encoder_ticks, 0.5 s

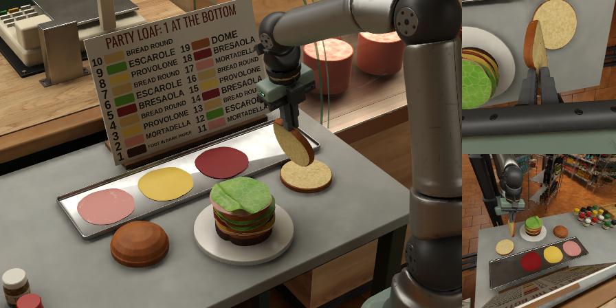R joints 111 17 26 105 -20 61 13, 2 -470 197, -17 -1 -98, -98 1 17, 5. Torso joints 512. Camera 820 605 1070, -43 -69 -58, -84 53 -1
3315,2242,2339,3243,1822,2744,2201,5,512

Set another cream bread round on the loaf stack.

3245,2162,2365,3268,1869,2807,2268,7,512
